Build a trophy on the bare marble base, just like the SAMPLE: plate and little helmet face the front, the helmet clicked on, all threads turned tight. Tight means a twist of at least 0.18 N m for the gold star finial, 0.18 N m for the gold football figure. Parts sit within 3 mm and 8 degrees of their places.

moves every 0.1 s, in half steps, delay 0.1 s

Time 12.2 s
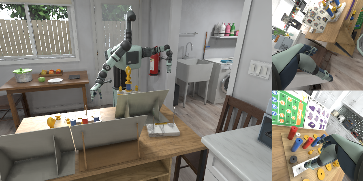C520 R423630561511596475435488425048t513498605i513581606m505536562r491534556e476537614 L585614723501600500512500599081t513510603i518411604m503410605r489410602e551570798

R435528547492538491500e490536478
R437534545492536491500e489546475
R438540543492536491500
R439548541492536491500
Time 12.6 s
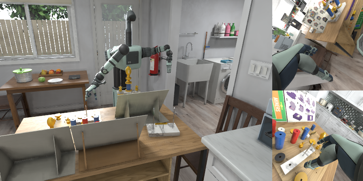C520 R410636570510594466417489446048t513498605i513581606m505536562r491534556e473543609 L585614723500600500512500599081t513510603i518411604m503410605r489410602e551570798

R444552539494536492500
R449558534492536491500
R454562532492536491500
R459566529492538491500
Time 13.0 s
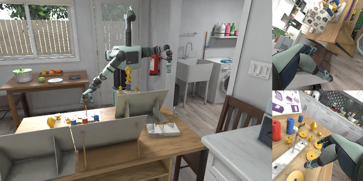C520 R398648578506591460405493470048t513498605i513581606m505536562r491534556e468555604 L585614723501600500512500599081t513510603i518411604m503410605r489410602e551570798

R462570526492538491500e478568489
R467576523492536491500
R473574519494534492500
R484546512495522496500
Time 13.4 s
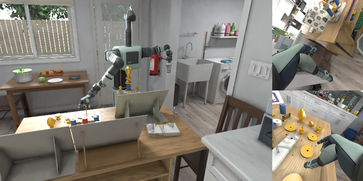C520 R391663583500589454400499496048t513498605i513581606m505536562r491534556e463569601 L585614723501600500512500599081t513510603i518411604m503410605r489410602e551570798

R492518506498508499500
R499502502
hold
hold
